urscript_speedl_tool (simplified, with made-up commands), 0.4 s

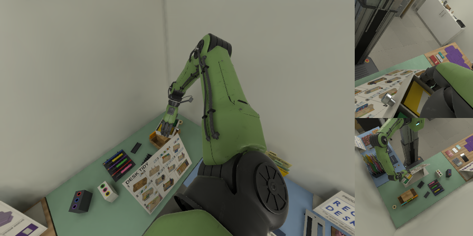R -39 543 455, -12 99 9, -32 4 -95, 96, tips 17 -26 116, 22 116 118, 5 115 121, -12 114 118. Base. Head -49 46. Camera 916, 0 72 70, 100 0 0

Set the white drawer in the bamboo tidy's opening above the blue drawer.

speedl(in_tool([0.024, -0.176, -0.055, 0.09, -0.01, 0.42]), a=5)
rq_move(0)
set_thumb([0.000, 0.000, 0.000])
set_index([0.000, 0.000, 0.000])
set_middle([0.000, 0.000, 0.000])
set_ring([0.000, 0.000, 0.000])
set_base([0.000, 0.000, 0.000])
set_head([0.00, 0.00])
